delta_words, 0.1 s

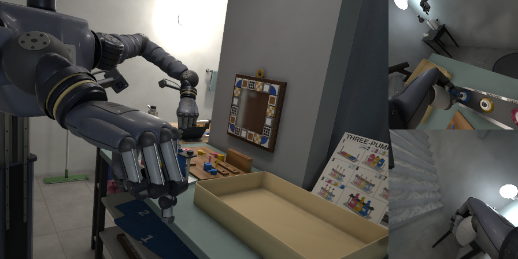R -11 161 302, 38 90 -19, 80 -43 -43, 0, tips 21 44 80, 18 47 124, 6 44 75, -10 40 66, -22 39 60. L -16 279 1124, 0 100 0, -7 0 100, 0, tips 15 -36 124, 16 -55 125, 7 -45 63, -10 -42 56, -22 -41 52. Base. Camera 456, 3 22 97, 99 -12 0

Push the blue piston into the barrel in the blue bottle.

R right 0t500500500i500501501m500500500r500500500l500499500 L right 1 down 11 near 1 tipnear 2t501489496i502510496m500500500r500500500l501500501
